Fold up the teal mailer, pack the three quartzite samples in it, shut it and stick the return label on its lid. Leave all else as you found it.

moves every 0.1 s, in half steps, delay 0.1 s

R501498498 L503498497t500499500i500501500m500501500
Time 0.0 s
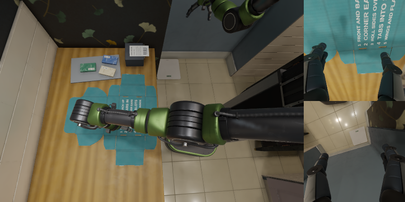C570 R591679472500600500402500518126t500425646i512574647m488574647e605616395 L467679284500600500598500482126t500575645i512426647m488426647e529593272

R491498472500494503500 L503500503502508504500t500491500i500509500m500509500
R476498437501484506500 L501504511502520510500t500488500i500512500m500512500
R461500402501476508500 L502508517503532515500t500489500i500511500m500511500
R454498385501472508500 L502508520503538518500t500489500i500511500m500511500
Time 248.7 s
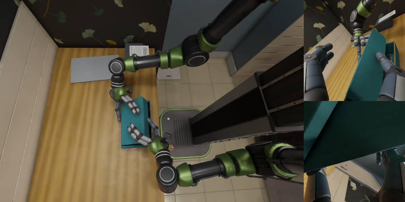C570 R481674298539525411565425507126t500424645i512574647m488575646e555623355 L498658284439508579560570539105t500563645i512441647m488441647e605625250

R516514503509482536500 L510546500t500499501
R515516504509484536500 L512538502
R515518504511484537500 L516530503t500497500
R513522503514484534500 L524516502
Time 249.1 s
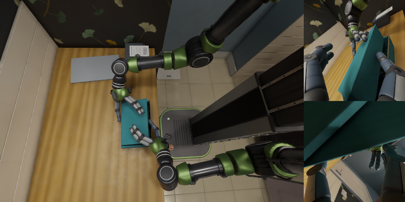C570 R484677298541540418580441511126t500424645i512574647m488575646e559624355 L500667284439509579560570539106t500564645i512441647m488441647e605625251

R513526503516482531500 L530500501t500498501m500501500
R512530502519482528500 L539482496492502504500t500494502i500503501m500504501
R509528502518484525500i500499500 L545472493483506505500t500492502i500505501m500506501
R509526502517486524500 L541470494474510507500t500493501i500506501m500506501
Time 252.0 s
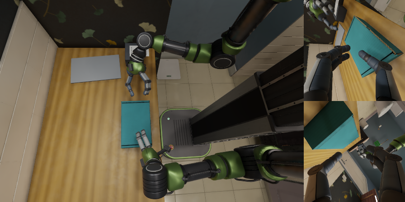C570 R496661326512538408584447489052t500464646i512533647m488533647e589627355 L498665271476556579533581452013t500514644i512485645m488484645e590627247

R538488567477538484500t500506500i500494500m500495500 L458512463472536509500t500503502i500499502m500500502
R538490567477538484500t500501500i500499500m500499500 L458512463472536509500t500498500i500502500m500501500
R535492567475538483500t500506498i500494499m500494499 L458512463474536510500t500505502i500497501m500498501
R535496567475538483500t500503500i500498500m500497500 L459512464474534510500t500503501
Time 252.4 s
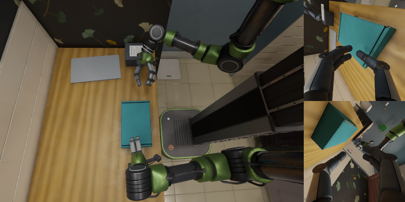C570 R503658340491523403573435477037t500473645i512527647m488527647e596625349 L490668264491569572514572433009t500513644i512487646m488486646e578627246

R534498566477538484500t500506499i500495499m500496499 L472508474481524508500m500499501
R532502565477538484500t500499500i500500501m500500501
R531504566477538484500i500501500m500501500
R531506566477540484500i500501500m500501500 L502498501499502502500
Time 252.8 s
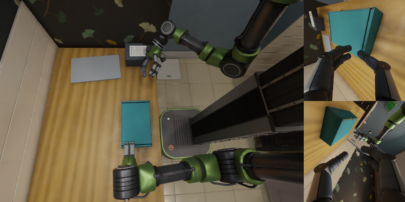C570 R507658351470512405560425472032t500475645i512524647m488525647e597624342 L487669260496574567505567426014t500516645i512485646m488485647e573626245

R528508567477540484500 L502498501
R528512564477538484500
R525516564477538484500
R524518563477538484500
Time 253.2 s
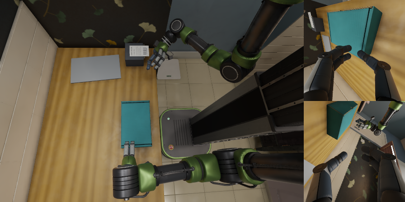C570 R511660361452504412547417470034t500474645i512524647m488525646e595624337 L487669260496575567504567426014t500516645i512485646m488485647e573626245

R522520565477540484500
R522522565477540484500
R521526563477538484500
R520528565477538484500
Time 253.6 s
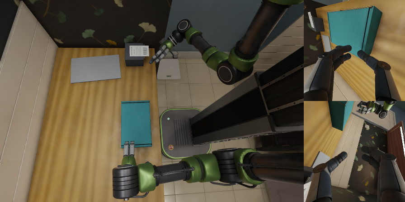C570 R514663373433499426532409473034t500474645i512524647m488525646e591624334 L486669260496574567504567426014t500516645i512485646m488485647e573626245

R517530565478538482500
R515532564478540482500
R514536563477540484500
R514540563477540484500
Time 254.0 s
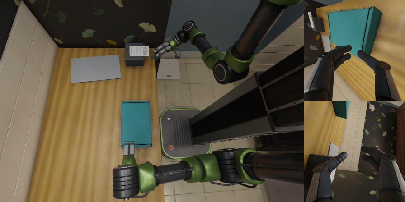C570 R516668384418498443517404480034t500474645i512524647m488525646e587624334 L486669260496574567504567426014t500516645i512485646m488485647e573626245

R514542563477538484500
R511544563477538484500
R509546562477540484500
R508546560478538482500
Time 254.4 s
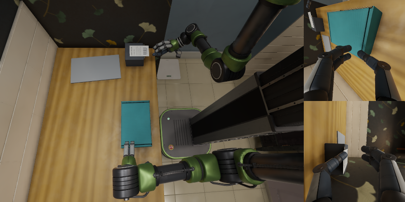C570 R517676395407499463504401491034t500474645i512524647m488525646e585625337 L486669260496574567504567426014t500516645i512485646m488485647e573626245

R507532542484528487500
hold
hold
R502500501
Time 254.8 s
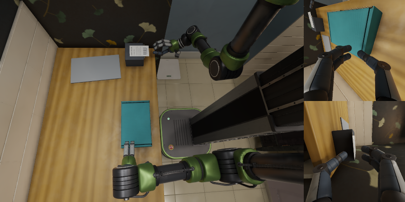C570 R518681402403503477497400499034t500474645i512524647m488525646e584625338 L486669260496574567504567426014t500516645i512485646m488485647e573626245

hold
hold
R478500495i500499500m500499500
R456500490t500505499i500496499m500496499
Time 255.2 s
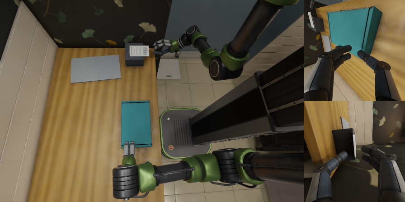C570 R517681402403503478497400499034t500474645i512524647m488525646e584625338 L486669260496574567504567426014t500516645i512485646m488485647e573626245

R446500487t500504500i500495500m500495500
R452500487
R466500491t500503501i500496501m500496501
R477500494t500503500i500496500m500496500
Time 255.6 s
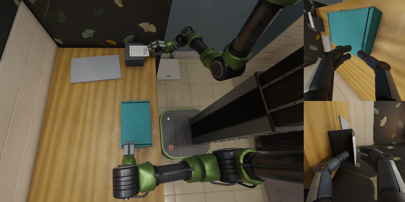C570 R508681400403503477497400499024t500478645i512520647m488520647e587625339 L486669260496574567504567426014t500516645i512485646m488485647e573626245

Rt500504500
Rt500503499i500497499m500497499
Rt500502500i500499500m500499500
Rt500503499i500497499m500497499
Rt500501501i500498501m500498501
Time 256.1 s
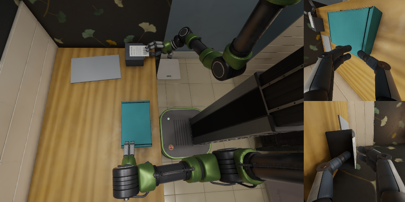C570 R507682400403503478497400499015t500483645i512515646m488515646e587625339 L486669260496574567504567426014t500516645i512485646m488485647e573626245

Rt500502500i500498500m500498500
Rt500508497i500494498m500494498
Rt500501500i500498500m500498500
Rt500505498i500495498m500495498
Rt500498502i500501501m500501501
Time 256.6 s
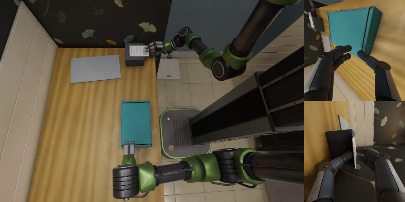C570 R507682400403503478497400499005t500488643i512510645m488511645e587625339 L486669260496574567504567426014t500516645i512485646m488485647e573626245

Rt500503499i500497499m500497499
Rt500497501i500502501m500502501
Rt500504498i500497499m500497499
Rt500500501i500501501m500500501
Rt500502500i500498500m500499500
Rt500507498i500494498m500494498
Rt500499500i500500501m500500501
Rt500502499i500498499m500497499
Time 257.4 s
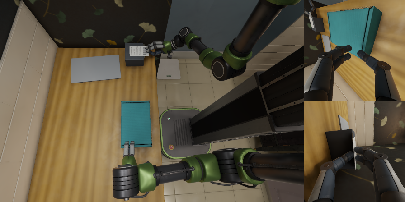C570 R507682400403503478497400499001t500491643i512508646m488508646e587625339 L486669260496574567504567426014t500516645i512485646m488485647e573626245

Rt500507497i500494498m500494498
Rt500512495i500490496m500490496
hold
R503498500i500491496
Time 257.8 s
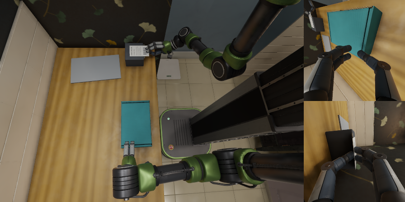C570 R506682400403503478497400499000t500493643i512506645m488506645e587625339 L486669260496574567504567426014t500516645i512485646m488485647e573626245

R503494500m500491496
R503486500
R503476500
R503464500
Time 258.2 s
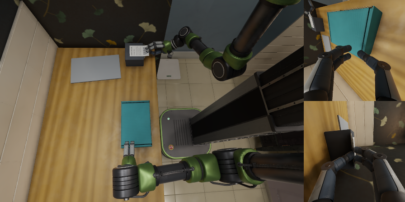C570 R506679400403503478497400499000t500493643i512506645m488506645e588625338 L486669260496574567504567426014t500516645i512485646m488485647e573626245

R503450500
R503440500
R503454500
R503474500
